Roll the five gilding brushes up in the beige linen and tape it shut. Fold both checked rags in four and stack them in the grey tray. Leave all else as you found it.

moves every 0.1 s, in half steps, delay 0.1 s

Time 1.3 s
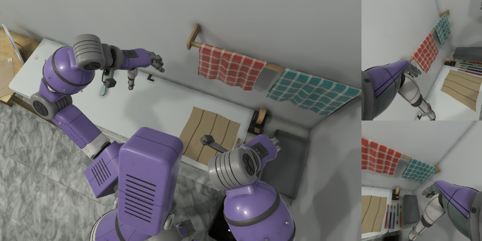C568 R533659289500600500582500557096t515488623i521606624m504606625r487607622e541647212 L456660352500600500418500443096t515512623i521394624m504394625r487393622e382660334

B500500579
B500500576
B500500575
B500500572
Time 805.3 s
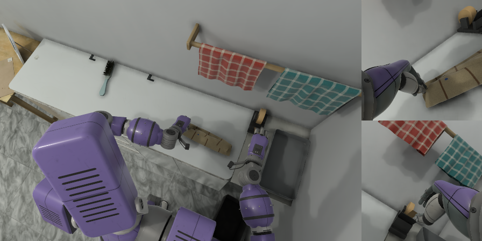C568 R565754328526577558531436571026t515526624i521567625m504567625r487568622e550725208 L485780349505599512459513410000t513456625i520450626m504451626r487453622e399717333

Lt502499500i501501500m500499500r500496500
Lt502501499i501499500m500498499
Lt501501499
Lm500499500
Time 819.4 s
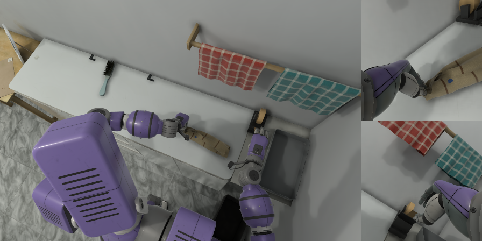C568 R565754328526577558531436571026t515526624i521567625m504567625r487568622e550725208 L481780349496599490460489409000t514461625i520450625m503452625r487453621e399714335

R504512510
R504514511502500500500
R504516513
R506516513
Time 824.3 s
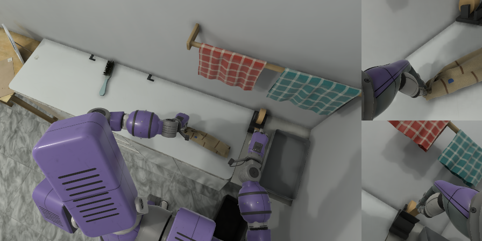C568 R566758332526576559531436570000t515546623i522552626m504548625r487547622e547729211 L481780349496599490460489409000t514461625i520450626m503452625r487453621e399714335

Rt501502498i499496498m500502499r500506500
Rt500490501i499507500m499512501r500510500
Rt500481502i500514501m500516501r499518500
Rt500481502i501514501m500512501r500514500
Ri499509500m500509500
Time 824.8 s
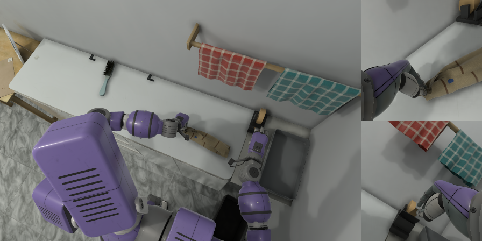C568 R566758332526576559531436570013t515534624i522562626m504561625r487561622e547729211 L481780349496599490460489409000t514461625i520450626m503452625r487453621e399714335

Ri499503499r501505500
Rr500503500
hold
hold
hold
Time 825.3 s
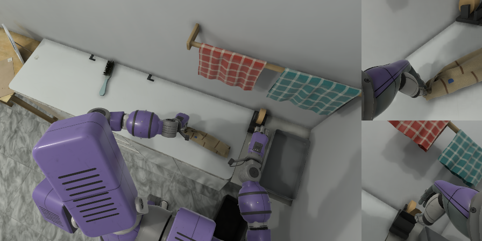C568 R566758332526576559531436570026t515526624i521567626m504567625r487568622e547729211 L481780349496599490460489409000t514461625i520450626m503452625r487453621e399714335

hold
R502500500
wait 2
R502502502
R503506504
R503506506
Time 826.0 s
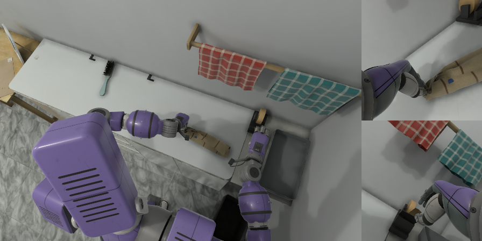C568 R567758332526576559531436570026t515526624i521567626m504568625r487568622e547729212 L481780349496599490460489409000t514461625i520450626m503452625r487453621e399714335

R503506506
R503504504
hold
hold
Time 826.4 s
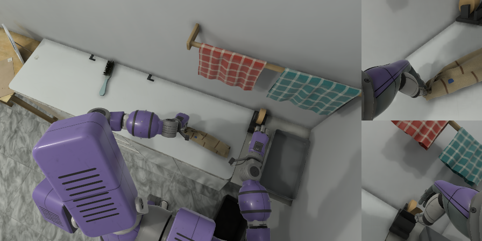C568 R567759333526577559531436570026t515526624i521567626m504568625r487568622e547730213 L481780349496599490460489409000t514461625i520450626m503452625r487453621e399714335

R500500502
R503504506
R503508508
R504508510
R504508510500498500500
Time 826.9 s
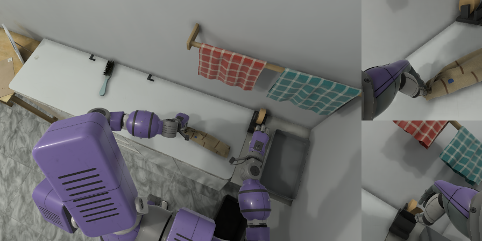C568 R568760334526577559531436570026t515526624i521567626m504568625r487568622e547731214 L481780349496599490460489409000t514461625i520450626m503452625r487453621e399714335

R506510509
R503508508
R503504506
hold
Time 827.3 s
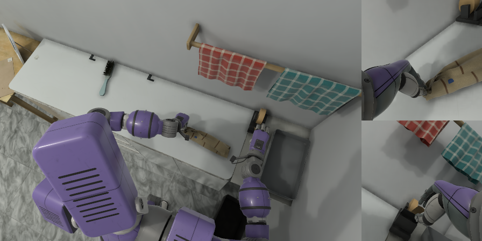C568 R569762336526577559531436570026t515526624i521567626m504568625r487568622e546732216 L481780349496599490460489409000t514461625i520450626m503452625r487453621e399714335

R500502500
hold
hold
Rt500502500i500497500m500497500r500497500
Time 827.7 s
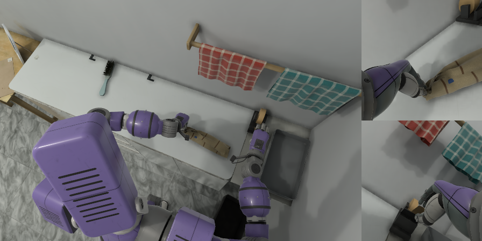C568 R569762336526576559531436570026t515526624i521567626m504567625r487568622e546732216 L481780349496599490460489409000t514461625i520450626m503452625r487453621e399714335

Rt500505500i500494500m500495500r500495500
Rm500495500r500495500
Rt500504500i500494500m500495500r500494500
Rt500503500i500494500m500495500r500494500
Rt500503500i500494500m500495500r500494500
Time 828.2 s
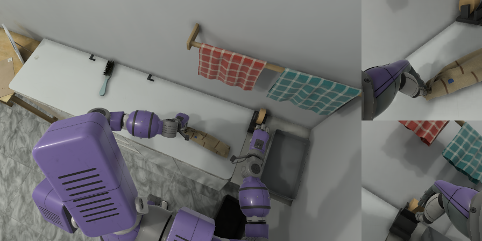C568 R569762336526577559531436570014t515531624i521560626m504561625r487561622e546732216 L481780349496599490460489409000t514461625i520450626m503452625r487453621e399714335

Rt500504500i500494500m500495500r500494500
Rt500504500i500494500m500495500r500494500
Rt500504501i500495500m500495500r500494500
Rt500504500m500495500
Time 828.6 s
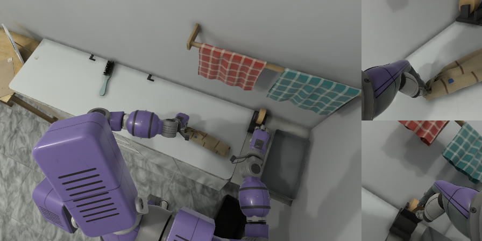C568 R569762336526577559531436570005t515535624i521554626m504556626r487554622e546732216 L481780349496599490460489409000t514461625i520450626m503452625r487453621e399714335

Rt500505500i500498499
Rt500506500i500495499m500494500r500496500
Rt500506500
Rt500507500
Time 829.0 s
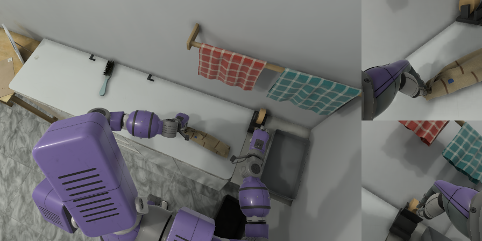C568 R569762336526577559531436570000t515539625i522552626m504549626r487549622e546732216 L481780349496599490460489409000t514461625i520450626m503452625r487453621e399714335

Rt500506499i499498499m500498499
Rt501512496i499493498m501495498
Rt502521492i498487495m501493496
Rt502525490i498484493m501492495
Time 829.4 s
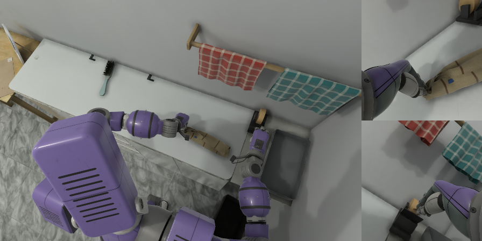C568 R569762336526577559531436570000t515541626i522552626m504548627r487547622e546732216 L481780349496599490460489409000t514461625i520450626m503452625r487453621e399714335

hold
hold
Ri496485494
hold
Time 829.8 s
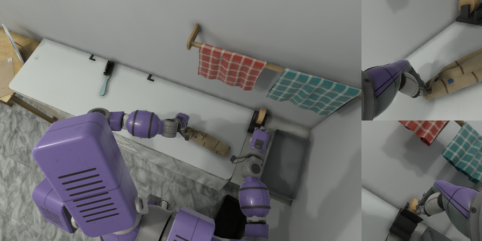C568 R569762336526576559531436570000t515542625i523551626m504549626r487547622e546732216 L481780349496599490460489409000t514461625i520450626m503452625r487453621e399714335

hold
hold
hold
Rm501492496
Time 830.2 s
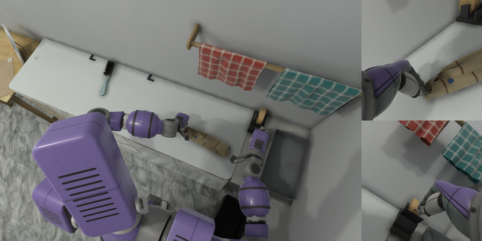C568 R569763336526577559531436570000t513542625i518551626m504548626r487547622e546732216 L481780349496599490460489409000t514461625i520450626m503452625r487453621e399714335

R502498500
hold
hold
Rt504526490
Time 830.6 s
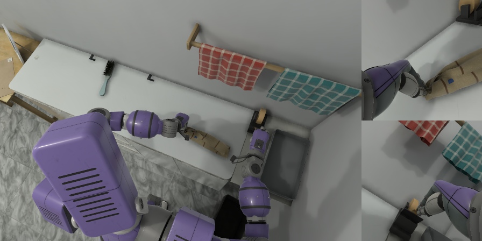C568 R569762336526577559531436570000t513540626i517551625m504548626r487547622e546732216 L481780349496599490460489409000t514461625i520450626m503452625r487453621e399714335

hold
hold
hold
R499498496
R499494494
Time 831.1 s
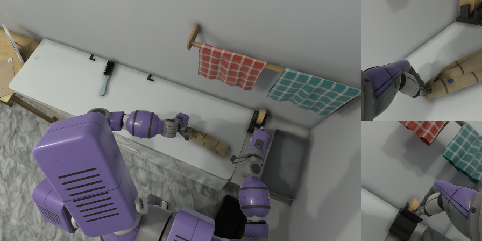C568 R569762336526577559531436570000t514540626i517551625m504547626r487547622e546732216 L481780349496599490460489409000t514461625i520450626m503452625r487453621e399714335

R499490494
R499488492
R496484490
R500498498500500500500
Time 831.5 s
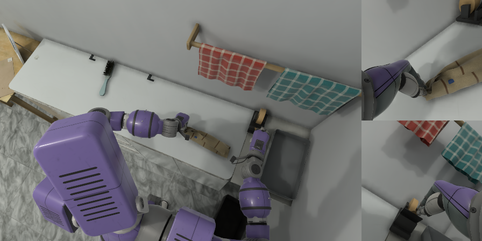C568 R569762335526577558531436570000t514540626i517551625m504547626r487547622e546731215 L482780349496599490460489409000t514461625i520450626m503452625r487453621e399714335

R500500502
hold
hold
hold
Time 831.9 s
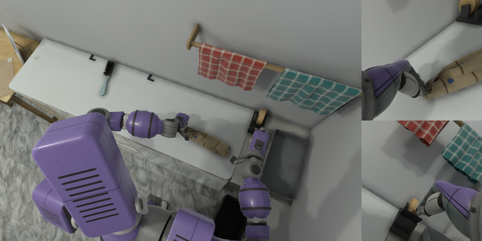C568 R569762335526577558531436570000t514540626i517551625m504547626r487547622e546731215 L481780349496599490460489409000t514461625i520450626m503452625r487453621e399713335

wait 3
R500496500502500500500
R500492498
R497488494
R497486492
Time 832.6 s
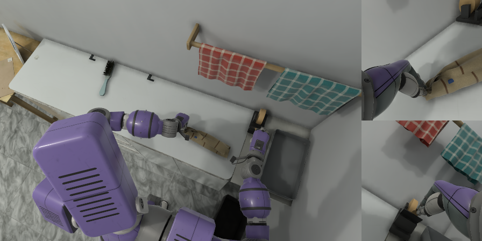C568 R569762335526577559531436570000t514540626i517551625m504547626r487547622e546731215 L481780349496599490460489409000t514461625i520450626m503452625r487453621e399714335

R500498500
R500502502
hold
hold
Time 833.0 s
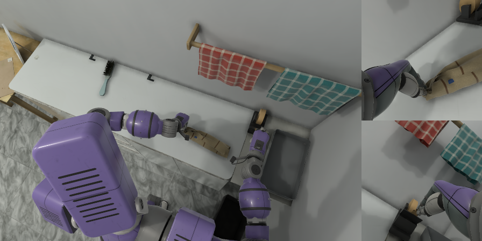C568 R569761335526576559531435570000t514540626i517551626m504547626r487547622e546731215 L481780349496599490460489409000t514461625i520450626m503452625r487453621e399713335

hold
R500500500
R500498502498500500500
R501496506494500503500
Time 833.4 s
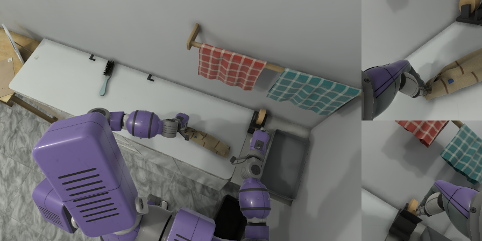C568 R569761335526577559531436570000t514540626i517551626m504547626r487547622e546731215 L481780349496599490460489409000t514461625i520450626m503452625r487453621e399714335

R503496508490500504500
R504496510487500506500
R504494510483500507500
R506494511481500507500
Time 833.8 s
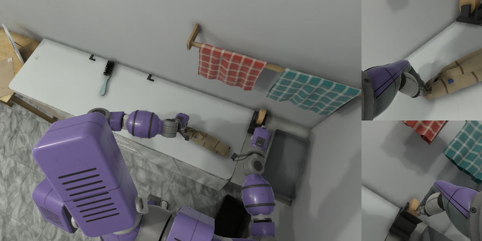C568 R569760337523583551534444576000t514540626i517551626m504547626r487547622e553724219 L481780349496599490460489409000t514461625i520450626m503452625r487453621e399714335

R506494511481500507500
R506494511483500509500
R504494511483500509500
R506494513481500509500
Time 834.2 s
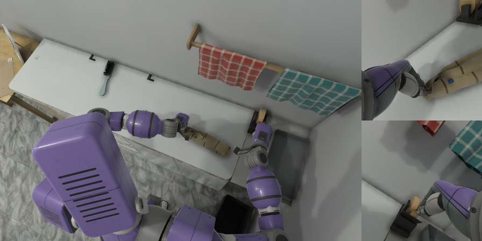C568 R570760339518590539537457582000t514540626i517551626m504547626r487547622e558718225 L481780349496599490460489409000t514461625i520450626m503452625r487453621e399714335

R507494515481500507500
R507494515483500507500
R506496513481500509500
R506496513481500509500
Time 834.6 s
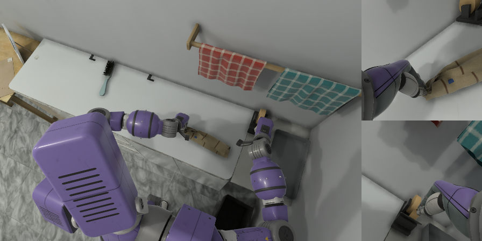C568 R572759341512596526539471587000t514540626i517552626m504547626r487547622e560714232 L481780349496599490460489409000t514461625i520450626m503452625r487453621e399714335

R504498513483500507500
R504498511487500504500
R503498508490500504500
hold
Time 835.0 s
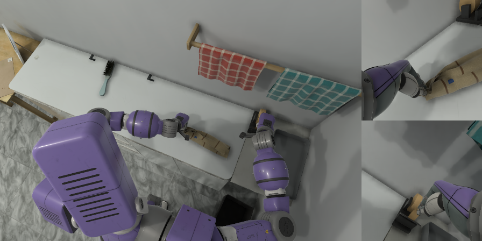C568 R572759343508598516540483590000t514540626i517551626m504547626r487547622e560712239 L481780349496599490460489409000t514461625i520450626m503452625r487453621e399714335

hold
hold
hold
hold
